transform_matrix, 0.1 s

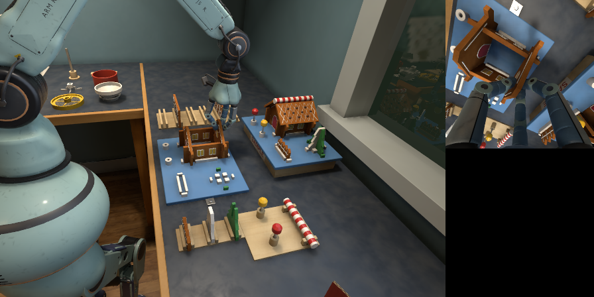R 220 -416 104, -2 8 -100, 38 -92 -8, 3, tips 0 -14 146, 7 5 145, -5 5 146. Base. Camera -493 -479 532, 81 6 -58, 11 -99 5
matrix: 0.927 0.376 -0.020 0.220 0.376 -0.923 0.078 -0.416 0.011 -0.080 -0.997 0.104; gripper: 0.003; thumb: 0.000 -0.014 0.146; index: 0.007 0.005 0.145; middle: -0.005 0.005 0.146
base: 0.000 0.000 0.000

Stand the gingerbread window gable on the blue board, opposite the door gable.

matrix: 0.927 0.376 -0.019 0.220 0.376 -0.923 0.077 -0.416 0.012 -0.079 -0.997 0.095; gripper: 0.000; thumb: 0.000 -0.001 0.140; index: -0.006 -0.003 0.137; middle: 0.009 -0.005 0.135
